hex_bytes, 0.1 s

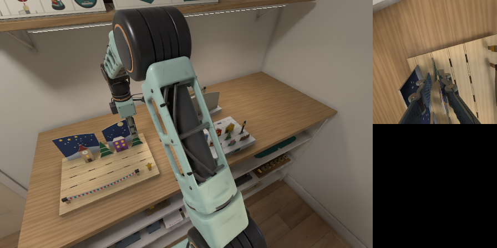R -233 525 516, 0 100 0, 44 0 -90, 18. Base. Head -27 43. Camera 636, 0 68 73, 100 0 0

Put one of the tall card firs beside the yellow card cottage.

8017FF804800800800FFF800800800800800
